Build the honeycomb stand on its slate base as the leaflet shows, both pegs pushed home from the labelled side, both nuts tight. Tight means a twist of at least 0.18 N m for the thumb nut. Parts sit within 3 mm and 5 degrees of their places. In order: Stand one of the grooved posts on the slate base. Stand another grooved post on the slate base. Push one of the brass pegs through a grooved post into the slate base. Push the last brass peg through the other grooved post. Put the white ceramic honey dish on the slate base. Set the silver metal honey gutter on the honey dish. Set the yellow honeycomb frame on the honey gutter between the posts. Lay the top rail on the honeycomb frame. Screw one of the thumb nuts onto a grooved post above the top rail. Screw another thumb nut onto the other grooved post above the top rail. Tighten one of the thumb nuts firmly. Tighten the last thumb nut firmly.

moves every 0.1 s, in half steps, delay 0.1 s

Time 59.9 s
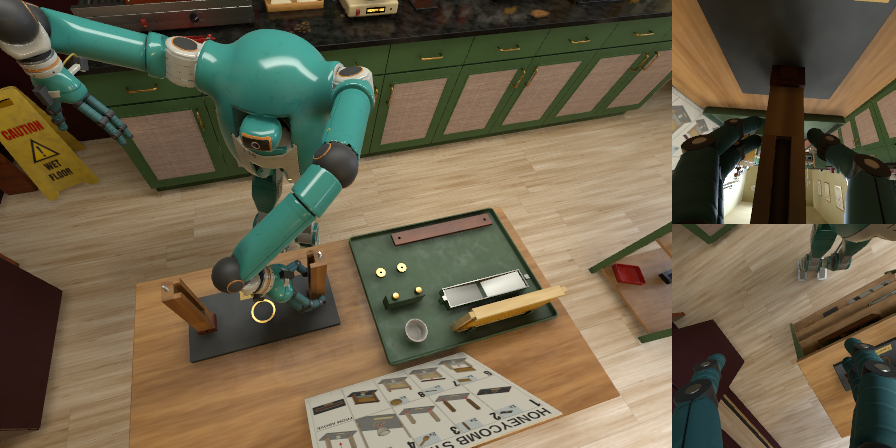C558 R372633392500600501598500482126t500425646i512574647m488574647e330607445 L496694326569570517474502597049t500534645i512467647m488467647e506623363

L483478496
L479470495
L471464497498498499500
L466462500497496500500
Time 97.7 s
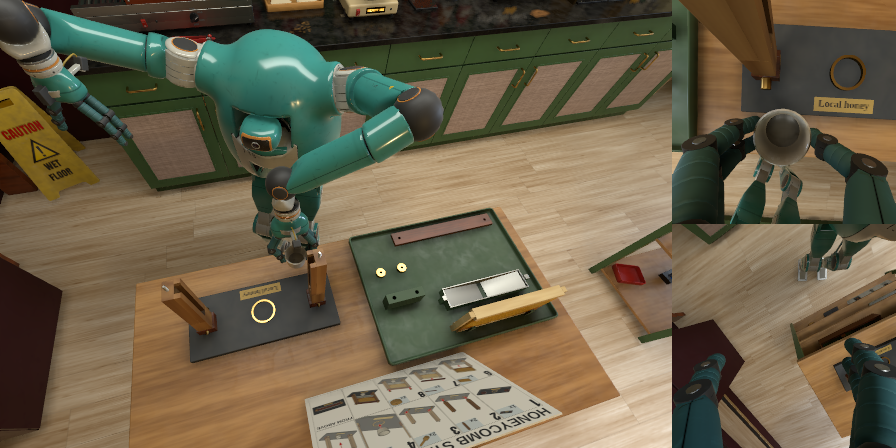C558 R372633392500600501598500482126t500425646i512574647m488574647e330607444 L481693346508597477404502473046t500532645i512468647m488468647e540599373

L441522407e430538471
L454524405
L466522413
L477516435
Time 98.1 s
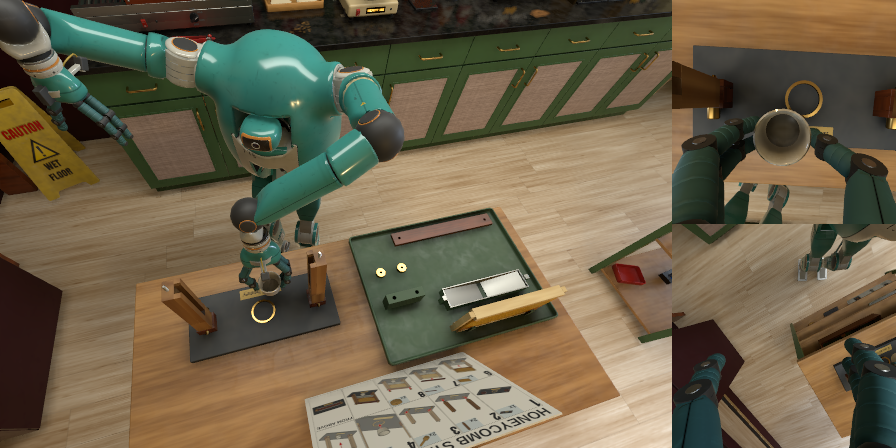C558 R372633392500600501598500482126t500425646i512574647m488574647e330607444 L467697328508597477404502473046t500532645i512468647m488468647e524607367

L487510456
L496504478
L500502493
hold
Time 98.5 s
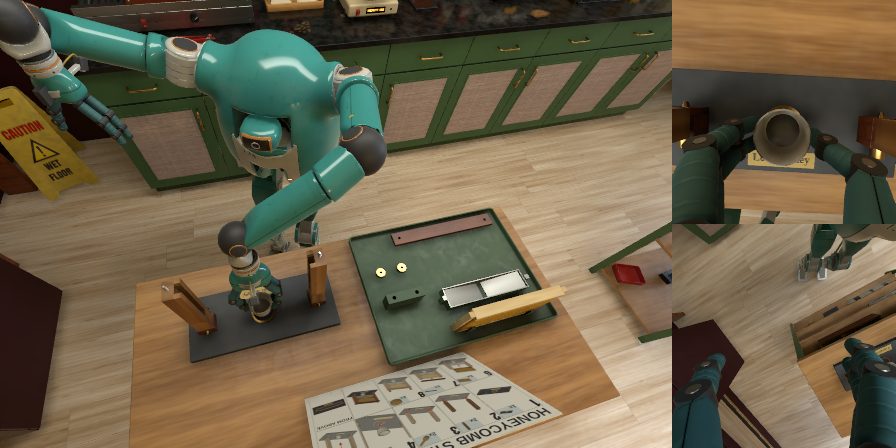C558 R372633392500600500598500482126t500425646i512574647m488574647e330607444 L463700318508597477404501473046t500532645i512468647m488468647e519613364

hold
L500504500
L500508500
L500516500
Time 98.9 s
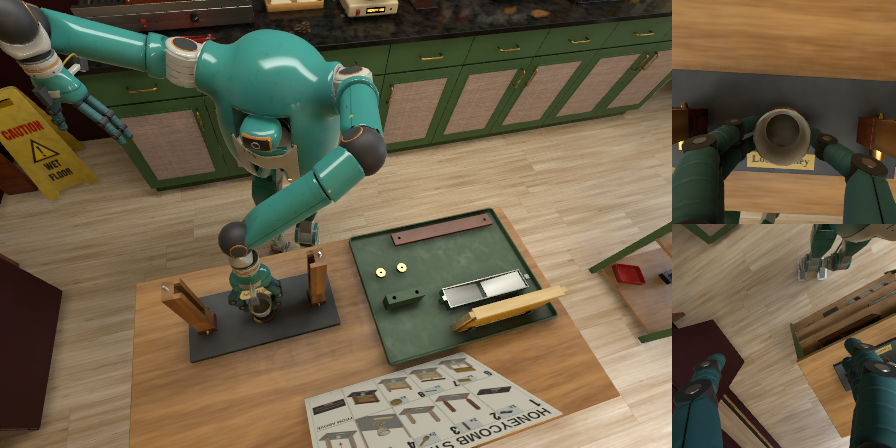C558 R372633392500600501598500482126t500425646i512574647m488574647e330607444 L463701317508597476404501473046t500532645i512468647m488468647e519613364

L500522500
L502524501
L503522500
L500520500
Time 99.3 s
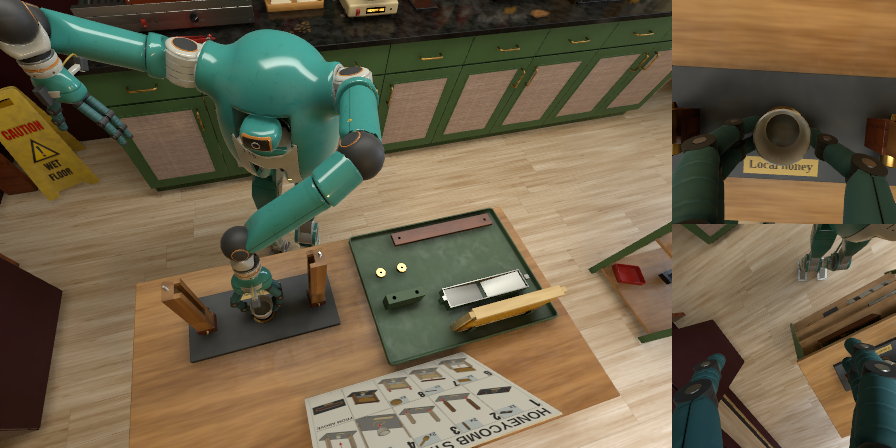C558 R372633392500600501598500482126t500425646i512574647m488574647e330607444 L463705318508597476404501473046t500532645i512468647m488468647e518616364

L498516499
L500510500
L500508500
hold
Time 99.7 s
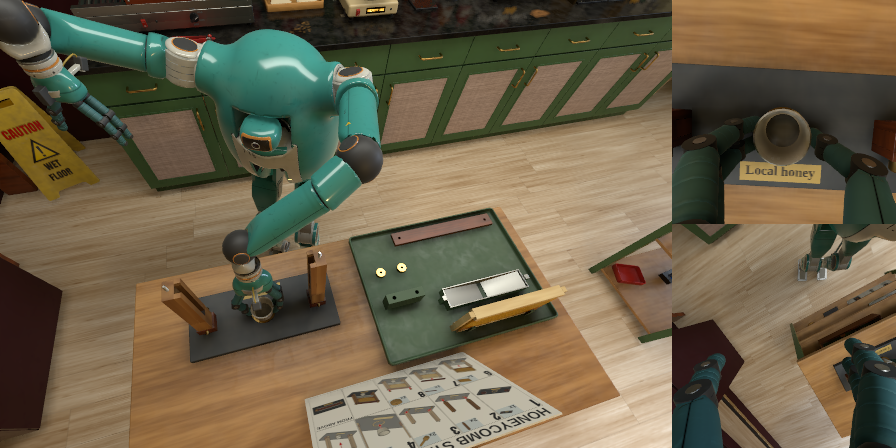C558 R372633392500600501598500482126t500425646i512574647m488574647e330607444 L463708317508597476404501473046t500532645i512468647m488468647e518618363

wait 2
Lt500492499i500507499m500508499
Lt500499500i500501500m500501500
Lt500501500i500498500m500498500
Lt500502500i500497500m500497500
Lt500503500i500496500m500496500
Lt500508500i500493500m500493500
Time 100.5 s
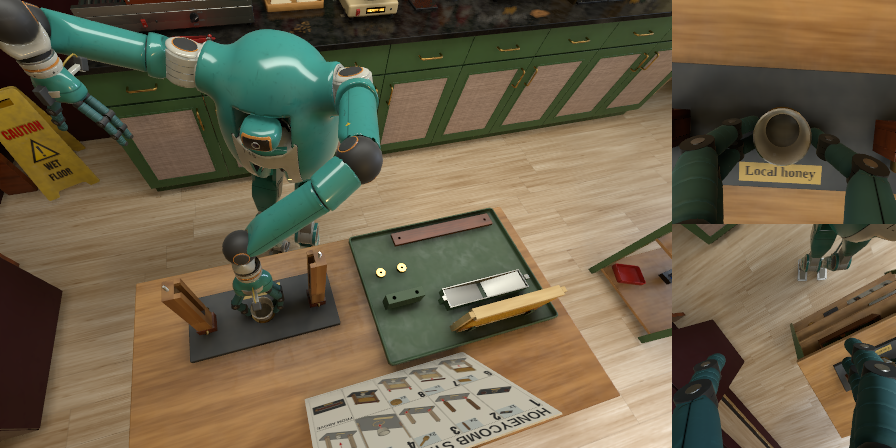C558 R372633392500600501598500482126t500425646i512574647m488574647e330607444 L463709317508597476404501473051t500534645i512465647m488466647e518618363

hold
hold
hold
hold
L500496500
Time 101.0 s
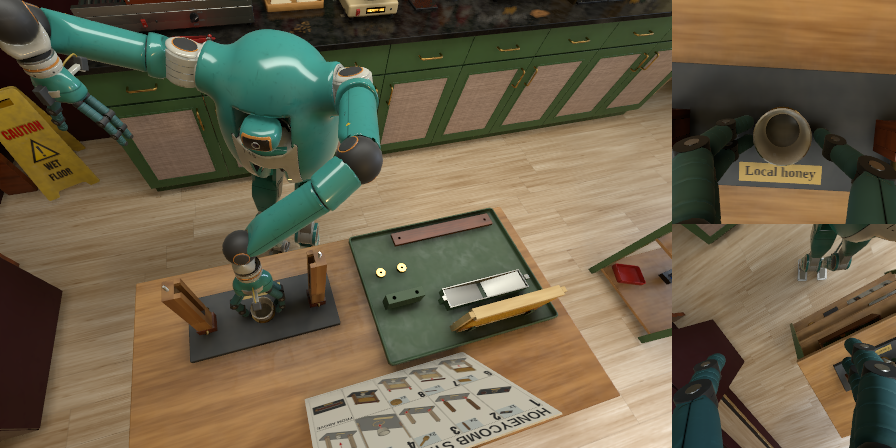C558 R372633392500600501598500482126t500425646i512574647m488574647e330607444 L463709317508597476404501473065t500542645i512459647m488460647e518618363

L500488500
L500478503
L502468504500498500500
L507462517500494503500
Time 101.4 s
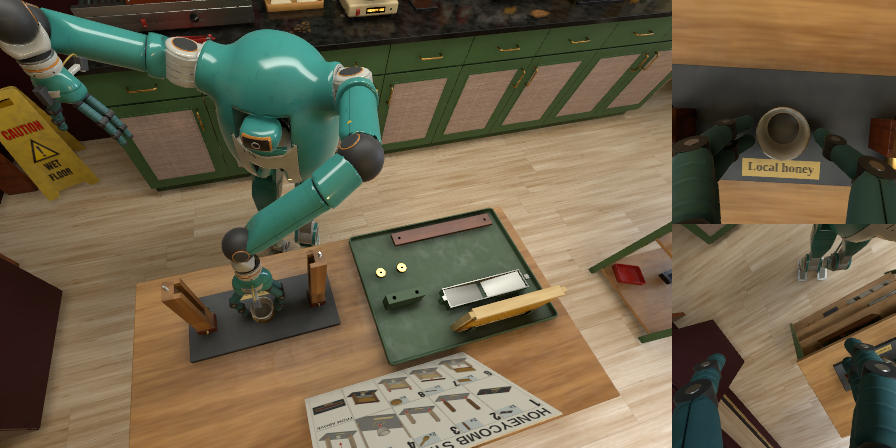C558 R372633392500600501598500482126t500425646i512574647m488574647e330607444 L463706318508597476404501473065t500542645i512459647m488460647e518617364

L516464540500490503500e525458513
L525476569499482504500e536452518
L535488593500474507500e547454520
L551494602500470507500
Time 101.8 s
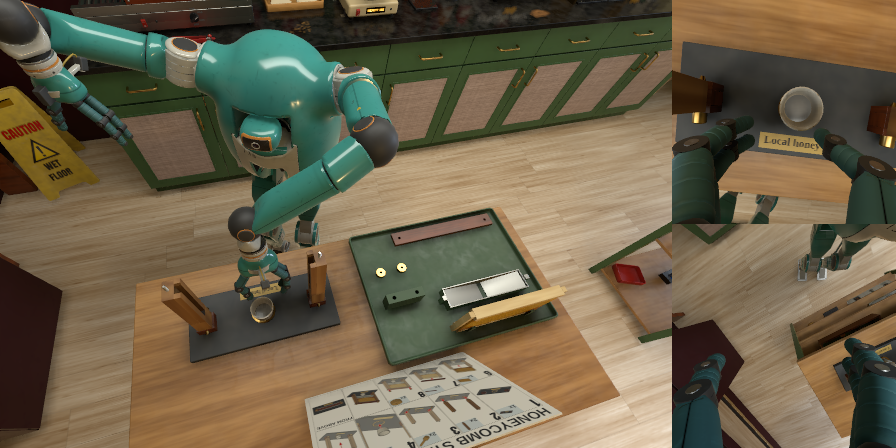C558 R372633392500600501598500482126t500425646i512574647m488574647e330607444 L467699329507597477407498463065t500542645i512459647m488460647e524608366

L566496595501468508500
L585494577501468508500
L605492556501468508500
L619490539501468506500e610486552
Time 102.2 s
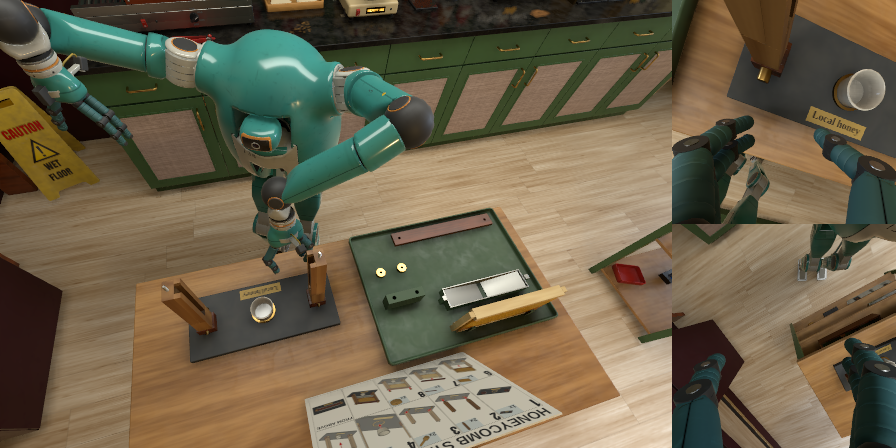C558 R372633392501600501598500482126t500425646i512574647m488574647e330607444 L483698347506597478418492443065t500542645i512459647m488460647e539601372

L624488528501466506500e618492565
L627490521500466507500e618508575
L630494513501468508500
L629494500501468508500e614540592
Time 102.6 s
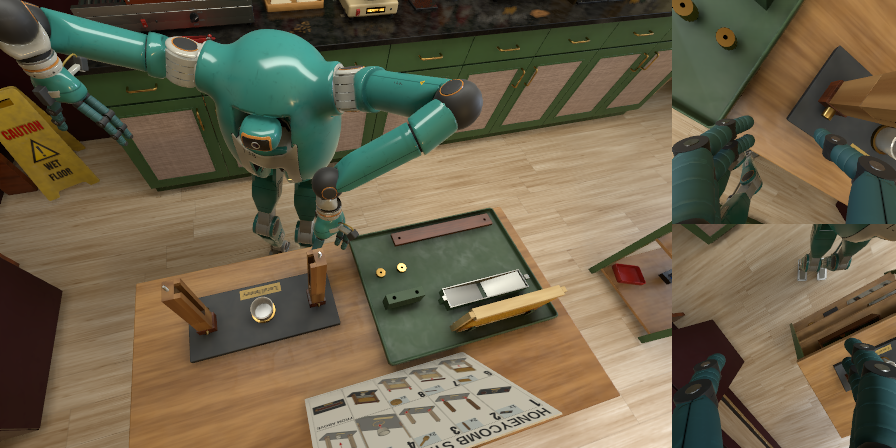C558 R372633392501600501598500482126t500425646i512574647m488574647e330607445 L510695353506598479435488425065t500542645i512459647m488460647e564600386

L631496491501468506500
L631496484499468504500
L632496482499466504500
L630498481500466507500
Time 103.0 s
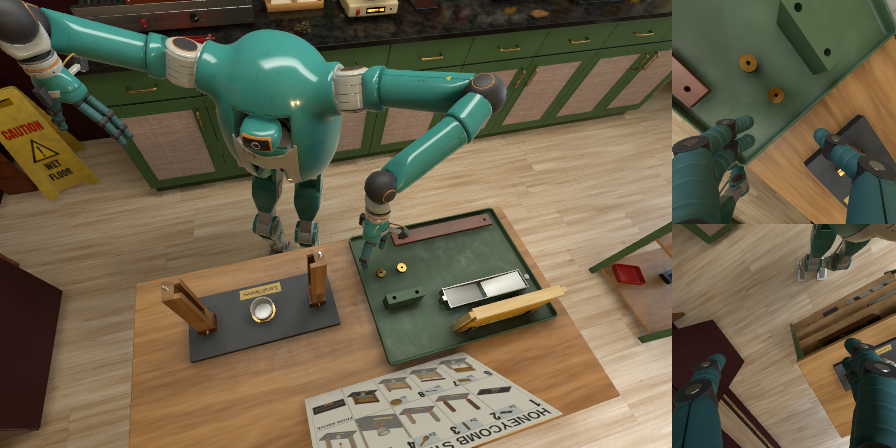C558 R372633392501600500598500482126t500425646i512574647m488574647e330607444 L538694350505598480456485412065t500542645i512459647m488460647e586609406

L630500481500468507500
L631498480501468506500
L631498480499466504500
L629498480499466504500
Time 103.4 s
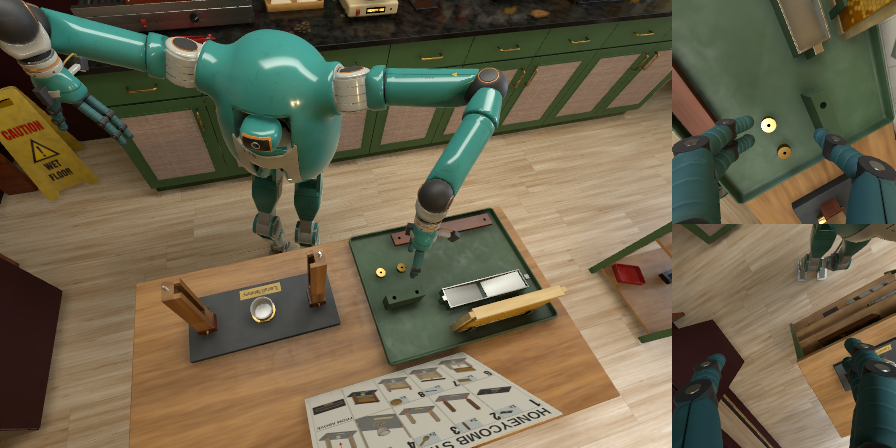C558 R372633392500600500598500482126t500425646i512574647m488574647e330607444 L566694346505598482480484404065t500542645i512459647m488460647e594615421

L630500481499468504500
L629506480500468507500
L626516476500466507500
L616526474499468504500
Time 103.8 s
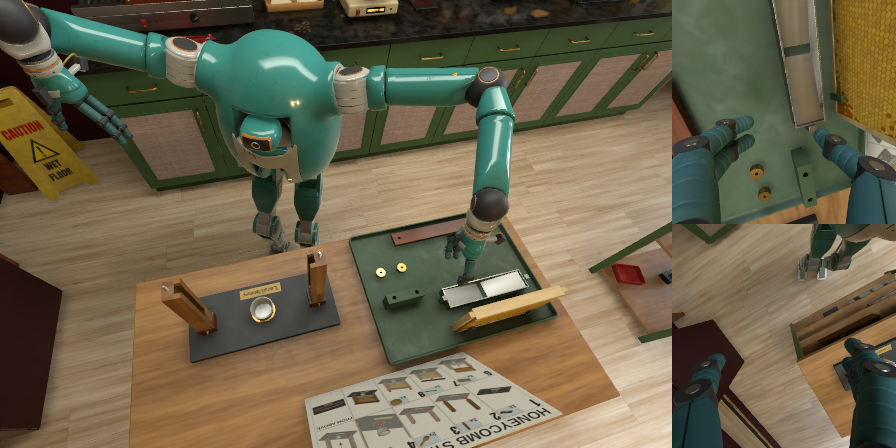C558 R372633392500600500598500482126t500425646i512574647m488574647e330607444 L594694342503599483505483402065t500542645i512459647m488460647e595617424

L603534472499472502500
L580534476499476502500
L557528481499484502500
L532516489499490502500
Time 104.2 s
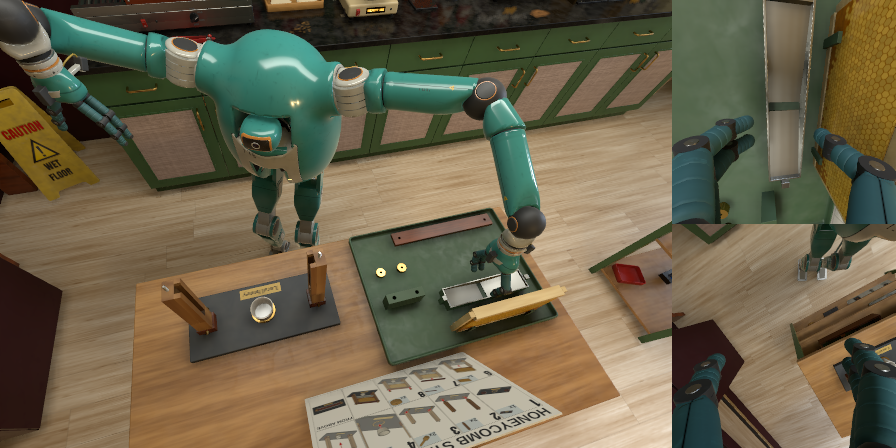C558 R372633391500600501598500482126t500425646i512574647m488574647e330607444 L614702336504599484524484404065t500542645i512459647m488460647e592617414

hold
L501502498
hold
hold
L500506500t500501500m500499500
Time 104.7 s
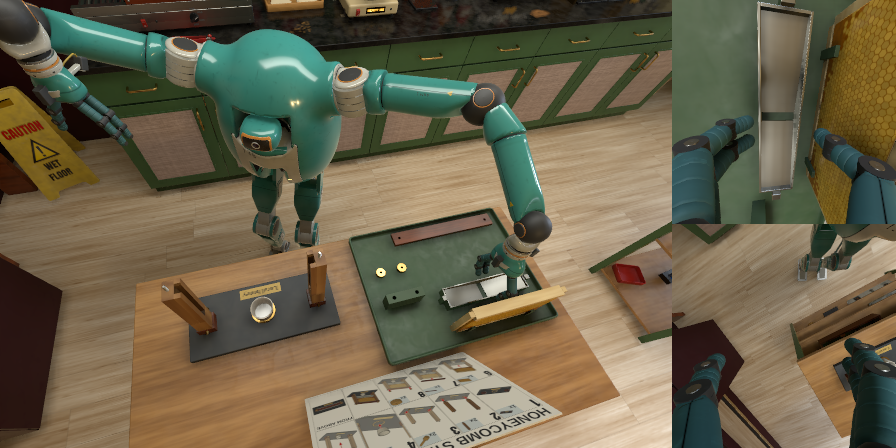C558 R372633392500600500598500482126t500425646i512574647m488574647e330607444 L617703335504599484527484405065t500542645i512459647m488460647e591618411

L500514500
L500524500501502498500
L500528497
L500530497
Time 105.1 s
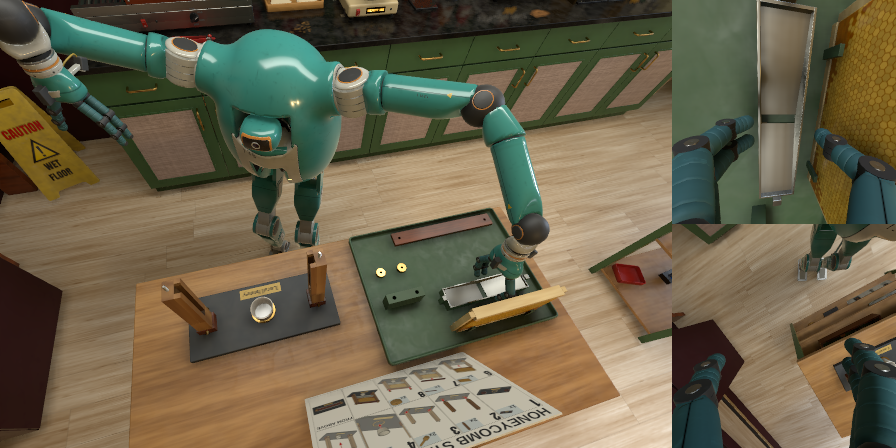C558 R372633392500600501598500482126t500425646i512574647m488574647e330607444 L617706335504599484527484405066t500543645i512459647m488459647e591619409

L500528500
L500520500
L500514500
hold
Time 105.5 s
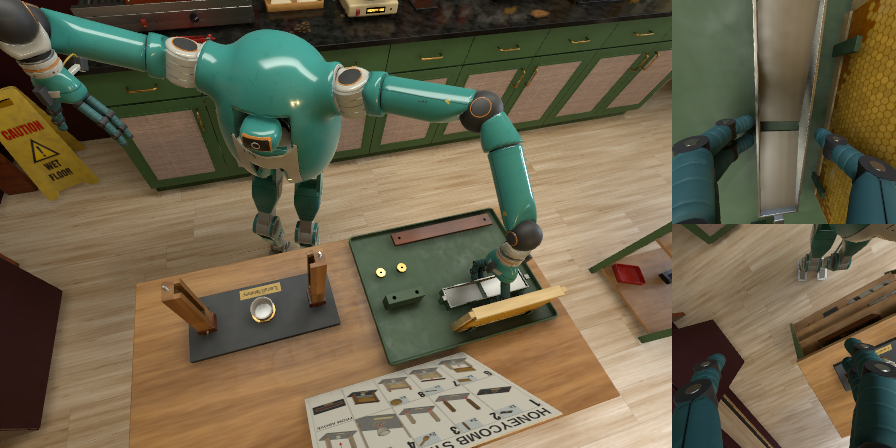C558 R372633392500600501598500482126t500425646i512574647m488574647e330607444 L617712335504599485526484405066t500543645i512459647m488459647e590620407

hold
hold
Lt500492500i500508500m500508500
Lt500488500i500512500m500512500
Lt500488500i500512500m500512500
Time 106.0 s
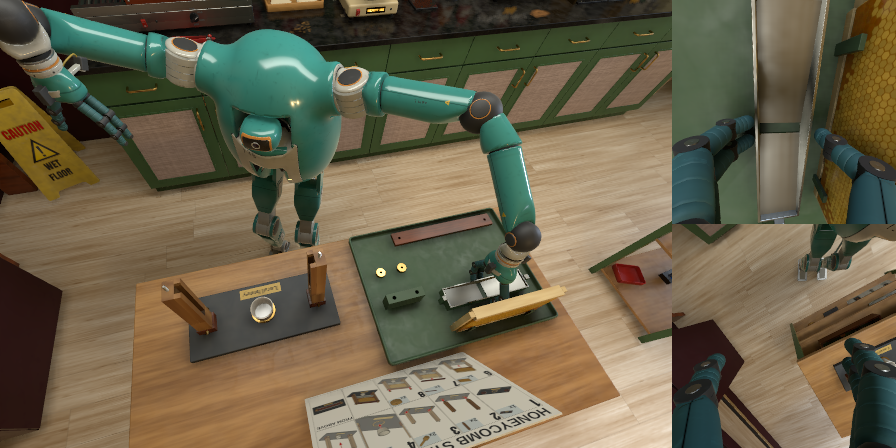C558 R372633392500600501598500482126t500425646i512574647m488574647e330607444 L617713335504599484526484405064t500541646i512460647m488460647e590621407

Lt500492500i500499500m500499500
Lt500488497i500509498m500509498
Lt500475492i500519495m500519495
Lt500467487i500529492m500529492
hold
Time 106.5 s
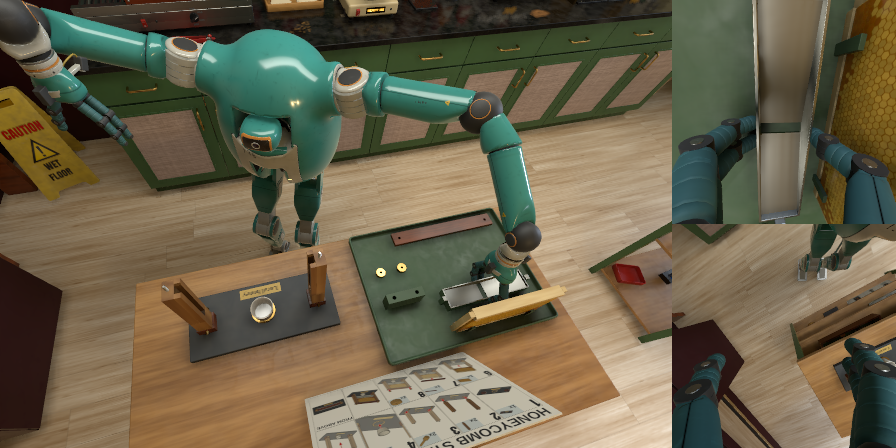C558 R372633392500600501598500482126t500425646i512574647m488574647e330607444 L617713335504599484526484405051t500534645i512465647m488465647e590621407

Lt500467488i500529492m500529492
hold
hold
L500492500
L497480500
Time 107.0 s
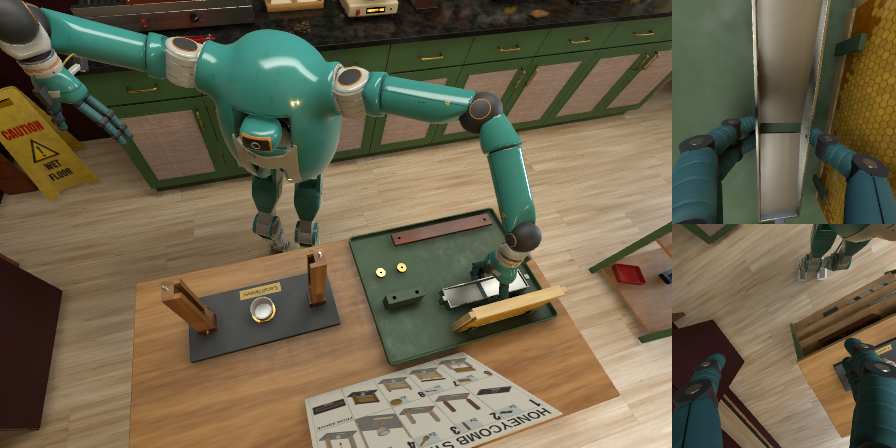C558 R372633392500600501598500482126t500425646i512574647m488574647e330607444 L617713335504599485526484405050t500533645i512465647m488465647e590621407

L490462500
L479446505
L461428510
L440416512
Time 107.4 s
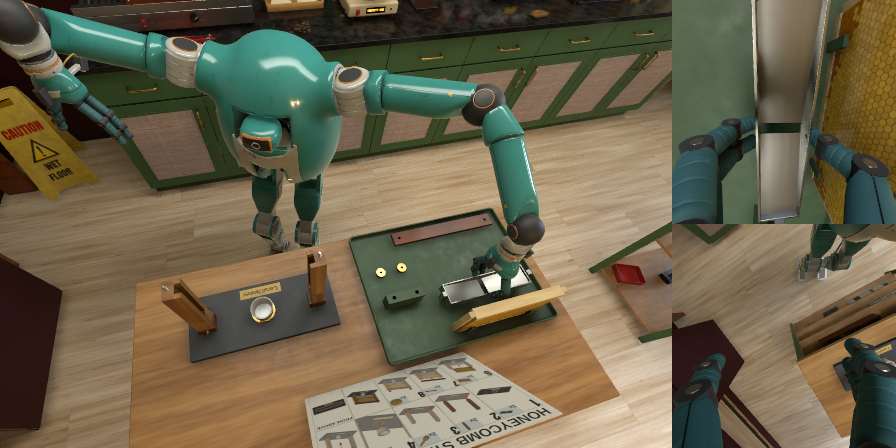C558 R372633391500600501598500482126t500425646i512574647m488574647e330607444 L613704336504599484526484405050t500533645i512465647m488465647e591618411

L424410515
L415408516
L409408515
L406410512
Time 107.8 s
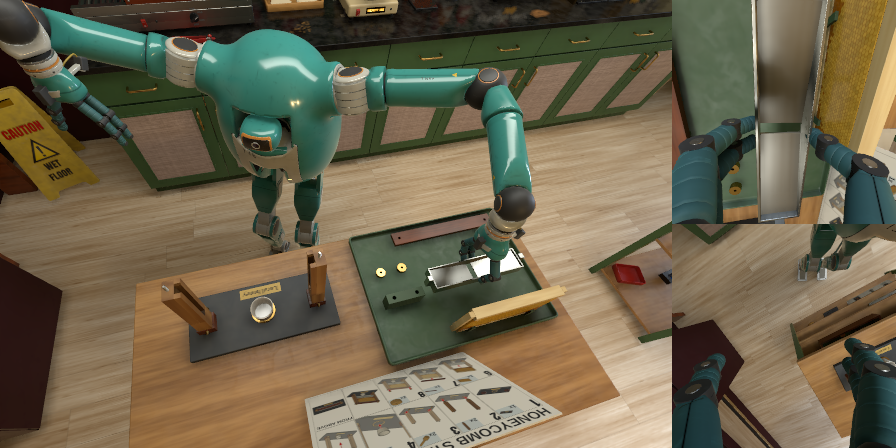C558 R372633392500600501598500482126t500425646i512574647m488574647e330607444 L597684339505599484526483405050t500533645i512465647m488465647e594616422

L404410504
L403412496
L399414488
L398416482
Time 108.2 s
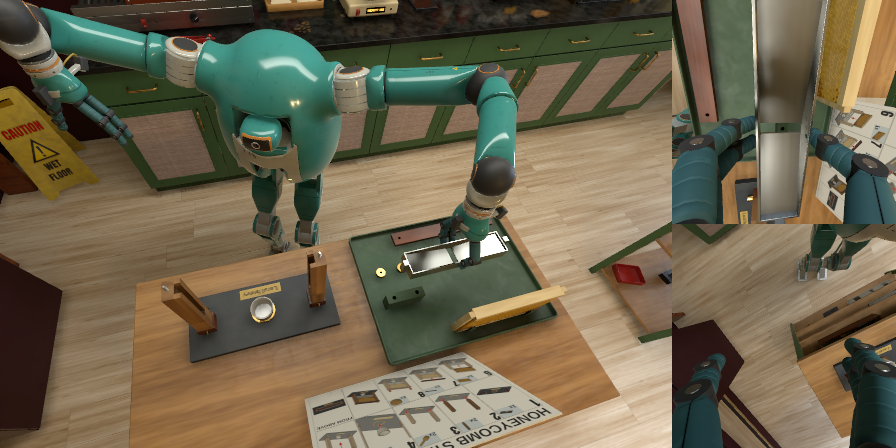C558 R372633392500600501598500482126t500425646i512574647m488574647e330607444 L577665339505599484526483405050t500533645i512465647m488465647e594614422

L399416481
L399418481e461460444
L399418481502500501500
L397420479
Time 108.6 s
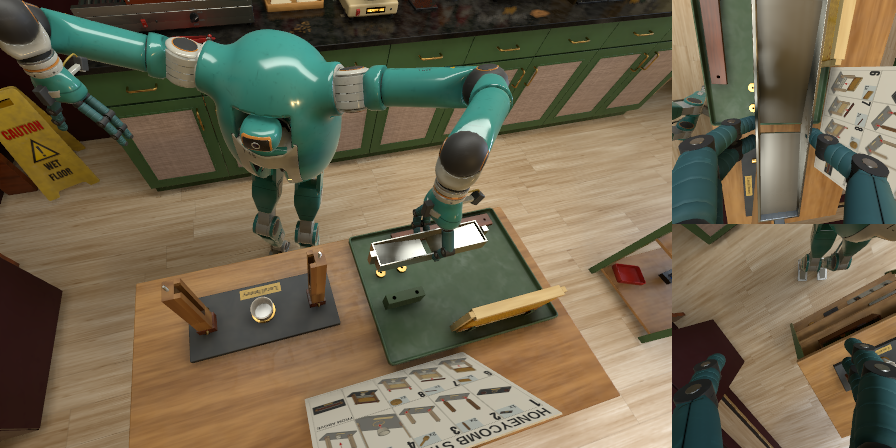C558 R372633392500600501598500482126t500425646i512574647m488574647e330607444 L555648335505599484526483405050t500533645i512465647m488465647e588608411

L394434477
L390446476
L384460475
L377474473e421464442
